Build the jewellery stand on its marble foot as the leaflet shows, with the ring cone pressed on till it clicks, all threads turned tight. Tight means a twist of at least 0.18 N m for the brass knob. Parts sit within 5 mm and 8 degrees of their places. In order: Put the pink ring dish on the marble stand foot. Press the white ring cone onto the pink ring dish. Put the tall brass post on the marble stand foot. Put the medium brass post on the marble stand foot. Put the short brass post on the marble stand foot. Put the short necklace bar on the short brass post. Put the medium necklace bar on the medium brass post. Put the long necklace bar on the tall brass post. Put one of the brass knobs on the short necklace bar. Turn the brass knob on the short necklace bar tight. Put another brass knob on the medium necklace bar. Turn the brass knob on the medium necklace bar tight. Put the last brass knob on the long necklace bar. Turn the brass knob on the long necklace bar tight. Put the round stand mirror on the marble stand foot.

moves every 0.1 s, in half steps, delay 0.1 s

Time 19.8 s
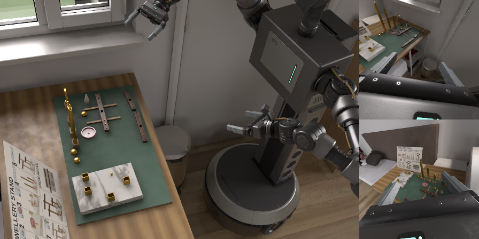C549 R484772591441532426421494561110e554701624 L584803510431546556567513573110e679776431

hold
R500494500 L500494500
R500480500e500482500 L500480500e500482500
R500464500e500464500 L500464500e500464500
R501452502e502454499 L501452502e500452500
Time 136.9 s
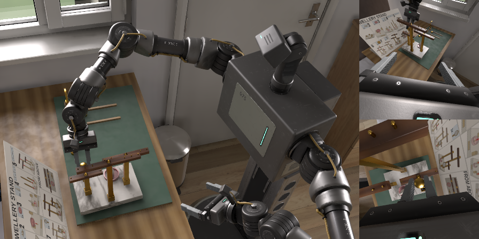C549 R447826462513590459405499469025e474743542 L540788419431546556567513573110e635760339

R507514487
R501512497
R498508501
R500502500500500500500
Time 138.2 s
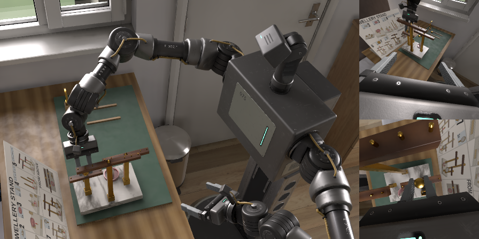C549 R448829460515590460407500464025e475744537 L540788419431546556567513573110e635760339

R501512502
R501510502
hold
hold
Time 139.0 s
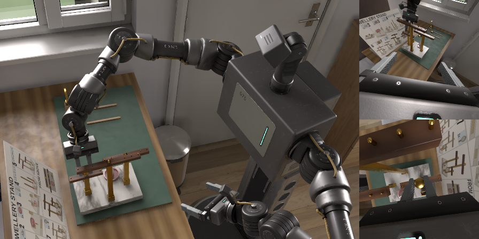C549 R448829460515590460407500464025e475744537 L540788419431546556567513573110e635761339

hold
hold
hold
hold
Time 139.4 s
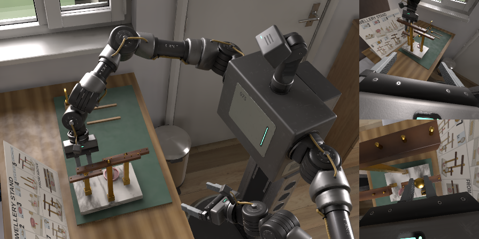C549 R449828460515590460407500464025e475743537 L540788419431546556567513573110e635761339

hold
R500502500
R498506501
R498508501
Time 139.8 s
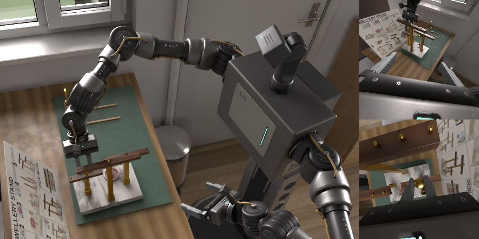C549 R448828460515590460407500464025e475743537 L540788419431546556567513573110e635761339

R500508500
R500510500
R500510500
R500506500
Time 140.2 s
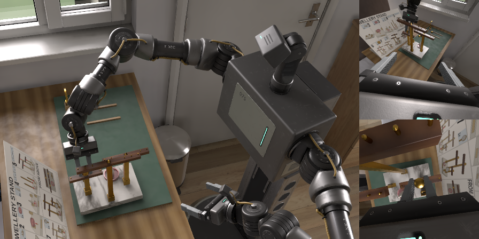C549 R448830460515590460407500464025e475744536 L540788419431546556567513573110e635761339

hold
hold
hold
R500504500
R500506500500504500500
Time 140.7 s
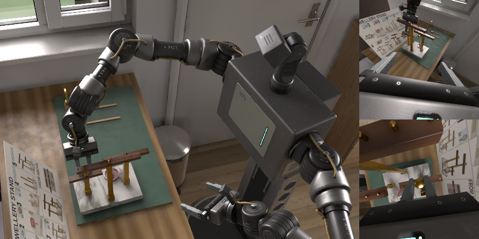C549 R448831460515590460407500464025e475745536 L540788419431546556567513573110e635761339

R499506498500532500500
R496504500500564500500
R496504500500580500500
R495504503500582500500
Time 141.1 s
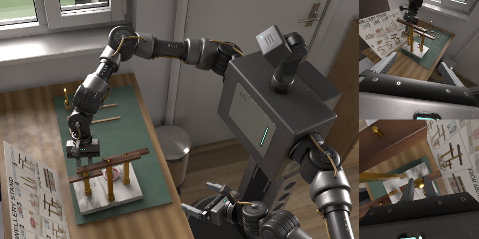C549 R448831460503591458400500493025e474746540 L540788419431546556567513573110e635761339

R495504503500582500500
R496504502500578500500
R498504501500550500500
hold
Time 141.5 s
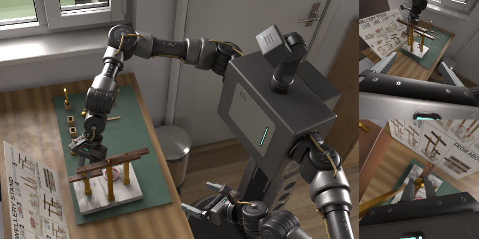C549 R447831460480590462412500547025e474748543 L540788419431546556567513573110e635761339

R498504501499504498500
hold
R500504500500500500510
R500504500500500500508
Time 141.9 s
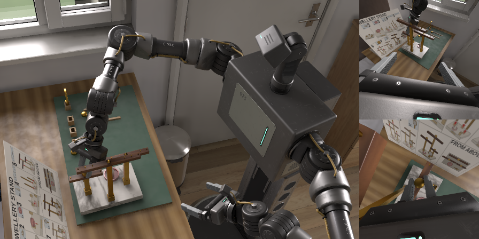C549 R447831460479590463413500550025e474748543 L540788419431546556567513573110e635761339

hold
hold
hold
R502498499500476500500
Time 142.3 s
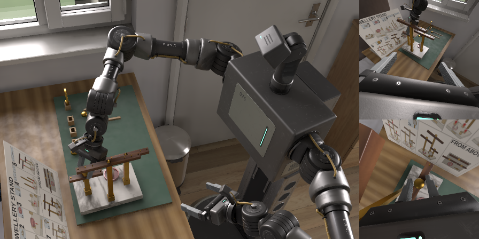C549 R447832460479590463413500550033e474748543 L540788419431546556567513573110e635761339

R506496499500438500500e501488511
R504498500500412500500
R504498500500404500500
R504500500500404500500
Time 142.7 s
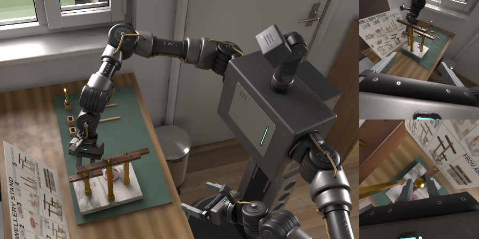C549 R448832460497590458400500506033e474747543 L540788419431546556567513573110e635760339

R504498500500404500500
R505500502500404500500
R506500503500404500500
R505500502500424500500
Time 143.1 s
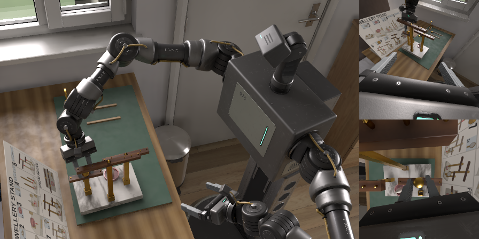C549 R448832460525591466420500440033e475745531 L540788419431546556567513573110e635760339

R503498501500454500482
R503500501499480498500
R502500504500494500500
R501500502500498500500
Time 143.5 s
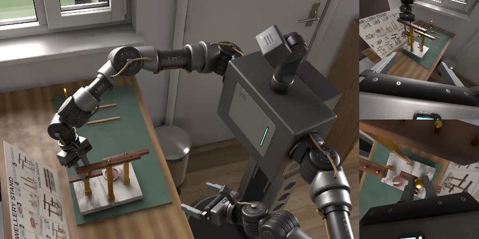C549 R449831460535590475441500419025e479745518 L540788419431546556567513573110e635760339

hold
R499502498502520499500
R499502498502552499500
R498502501500574500500e476512596
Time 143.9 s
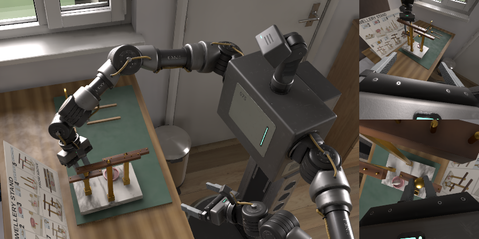C549 R449831460532591472434500425025e478745519 L540788418431546556567513573110e635760339

R496502502497582499500
R496500500499582498500
R496500500499580498500
R497500499502580499500
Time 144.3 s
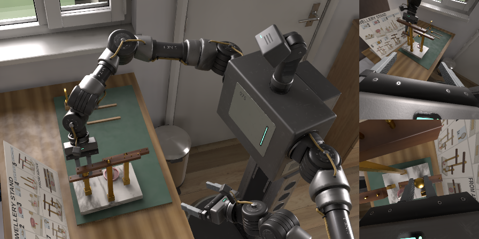C549 R448831460511590459403500474025e474748538 L540788419431546556567513573110e635761339

R497500499500580500500
R497500499500580500500
R496500502499580498510
R498500501499560498508
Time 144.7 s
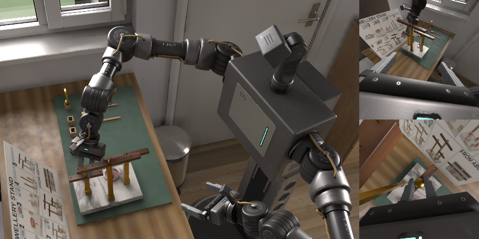C549 R447831460486590460405499532025e473751545 L540788419431546556567513573110e635761339

R499500498499528498500
hold
hold
R501500502500476500500e500494504
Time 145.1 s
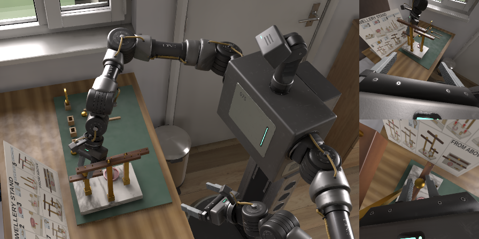C549 R447832460479590463413500550033e473751544 L540788419431546556567513573110e635761339

R504500500500438500500
R504500500500412500500
R504500500500404500500
R504498500500404500500
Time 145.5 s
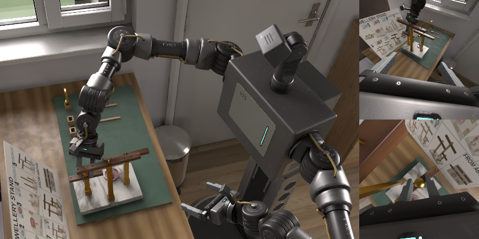C549 R448832460497591458400500506033e473750545 L540788419431546556567513573110e635760339

R506500499500404500500
R507500501500404500500
R505500502499404498500
R503498501499424498500
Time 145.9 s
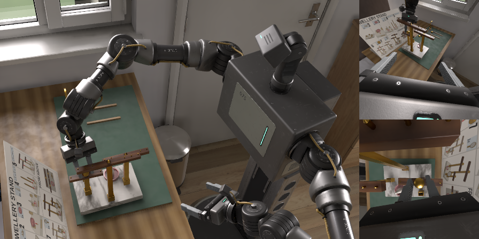C549 R449832460525590466420500440033e475748532 L540788419431546556567513573110e635760339

R503498501500454500482
R502500504500478500500
R502500504
R501500502
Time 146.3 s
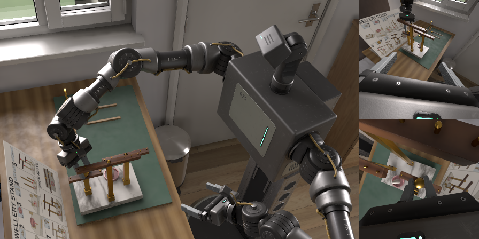C549 R449831460535590475442500419025e479747517 L540788418431546556567513573110e635760339

hold
R500500500500520500500
R499502498503552501500
R497500499500574500500
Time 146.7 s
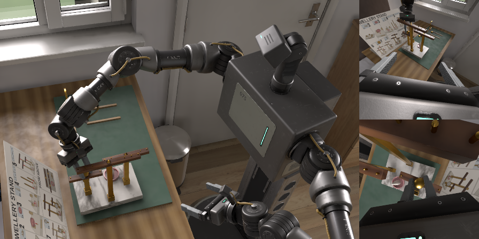C549 R449832460532590472434500425025e478747519 L540788418431546556567513573110e635760339

R496500502499580498500e480508601
R496500502499580498500
R497500499500580500500
R497500499500582500500
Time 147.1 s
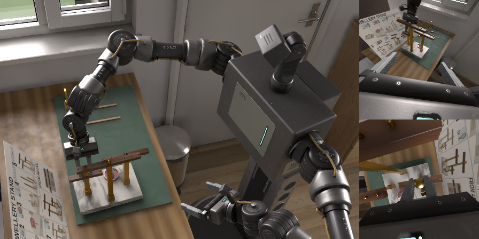C549 R448832460511590459403500474025e474748538 L540788419431546556567513573110e635761339

R497500499499580498500
R496500500499580498500
R496500502499578498510
R498500501499560498508
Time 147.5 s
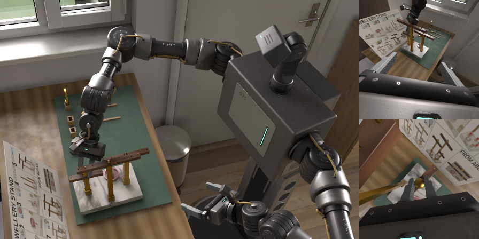C549 R447832460486590460405499532025e473751545 L540788419431546556567513573110e635761339

R500500500499528498500
hold
R500500500
R502500499500476500500
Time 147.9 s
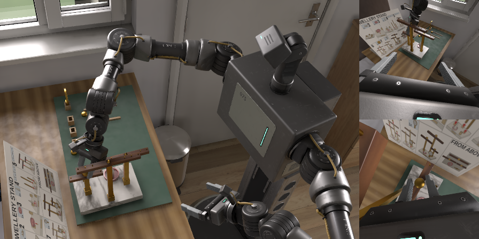C549 R447831460479590463413500550033e473752544 L540788419431546556567513573110e635761339

R504500498500438500500
R504500500500412500500
R504498500500404500500e502482478
R504500500500404500500
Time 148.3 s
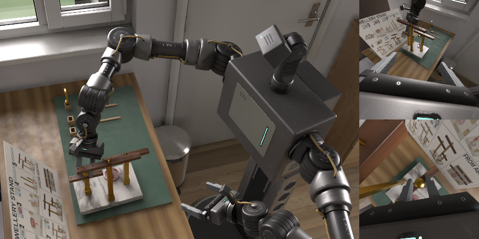C549 R448832460498590457400500506033e473752545 L540788419431546556567513573110e635761339

R504498500500406500500
R507502501500404500500
R505500502500404500500
R503498501500424500500
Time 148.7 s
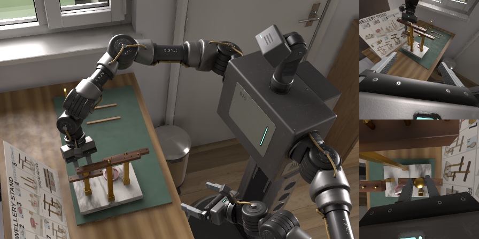C549 R449832460525590466420500441033e475748532 L540788419431546556567513573110e635760339

R503496501500454500482
R504498503500478500500
R502500504
hold
